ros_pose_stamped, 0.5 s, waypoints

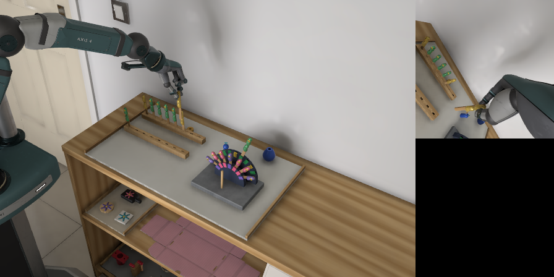R 298 573 263, 35 1 -94, -5 100 -1, 0, tips 15 34 125, 16 57 126, 7 43 73. Base. Camera 1111 -407 1075, -46 64 -62, 82 58 0
pose: {position: {x: 0.2985, y: 0.5733, z: 0.2626}, orientation: {x: -0.024, y: 0.984, z: 0.001, w: 0.177}}
gripper: {position: 0.0005}
thumb: {thumb_x: 0.0150, thumb_y: 0.0345, thumb_z: 0.1246}
index: {index_x: 0.0158, index_y: 0.0567, index_z: 0.1262}
middle: {middle_x: 0.0065, middle_y: 0.0432, middle_z: 0.0727}
base: {forward: 0.0000, left: 0.0000, turn_left: 0.000}

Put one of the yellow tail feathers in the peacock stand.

pose: {position: {x: 0.2988, y: 0.5734, z: 0.2624}, orientation: {x: -0.024, y: 0.984, z: 0.001, w: 0.176}}
gripper: {position: 0.0000}
thumb: {thumb_x: 0.0151, thumb_y: 0.0369, thumb_z: 0.1248}
index: {index_x: 0.0160, index_y: 0.0544, index_z: 0.1256}
middle: {middle_x: 0.0064, middle_y: 0.0440, middle_z: 0.0731}
base: {forward: 0.1349, left: 0.0000, turn_left: 0.000}
